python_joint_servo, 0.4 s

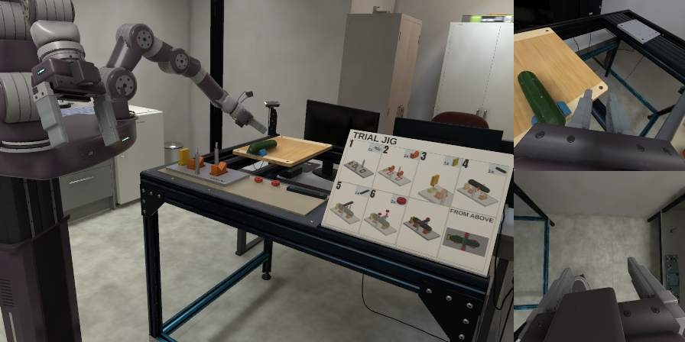R joints 34 -9 7 133 1 22 -24, 336 -373 327, 39 -26 -88, -24 -95 18, 94. L joints 61 31 71 28 86 33 68, 460 653 152, 78 27 -56, 33 -95 0, 26. Torso joints 915. Base. Camera 714 -915 477, -16 94 -31, 98 18 4
right.servo_j([0.600, -0.165, 0.117, 2.320, 0.021, 0.382, -0.412])
right.gripper.move(0.094)
left.servo_j([1.057, 0.535, 1.233, 0.496, 1.500, 0.579, 1.190])
left.gripper.move(0.026)
torso.move(0.915)
base.move(0.000, 0.000, 0.000)

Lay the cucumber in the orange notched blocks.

right.servo_j([0.604, -0.158, 0.118, 2.315, 0.023, 0.382, -0.417])
left.servo_j([1.054, 0.527, 1.240, 0.497, 1.503, 0.576, 1.188])
base.move(-0.016, 0.049, -0.086)
